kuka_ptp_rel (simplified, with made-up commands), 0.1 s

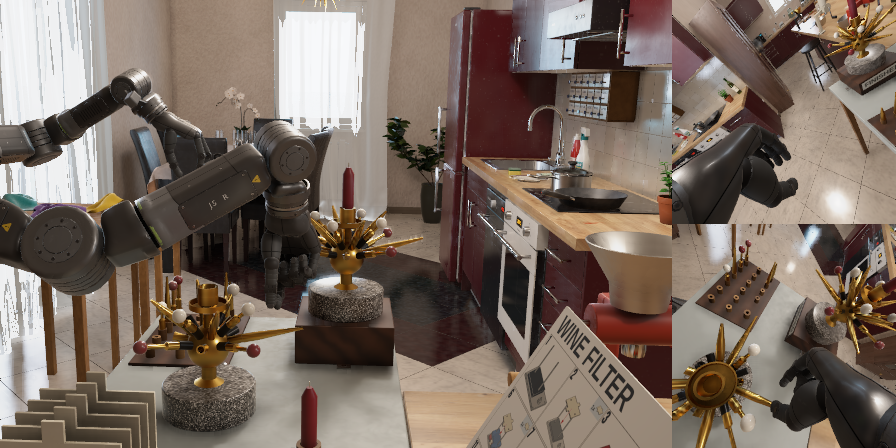R joints 71 25 -26 53 54 -110 -54, 572 -312 1077, -18 -30 -94, 40 85 -34, 11, tips 15 28 124, 15 66 125, 6 43 69, -10 40 62, -22 40 56. L joints 76 68 -51 107 74 -79 26, 490 333 1183, 9 -2 -100, -98 18 -9, 26, tips 15 -26 125, 21 -67 125, 4 -67 125, -12 -67 122, -28 -70 109. Torso joints 371. Base. Camera 397 -1275 1391, 26 94 -20, 96 -26 2

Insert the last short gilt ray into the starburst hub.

R: PTP_REL {A1 1.56, A2 -1.66, A3 -0.12, A4 0.06, A5 -0.41, A6 0.24, A7 1.44}
R: GRIP(10.9)
R: SET_ring({ring_x 0.1, ring_y 0.1, ring_z 1.2})
R: SET_little({little_x -1.4, little_y 1.6, little_z 0.4})
L: GRIP(25.5)
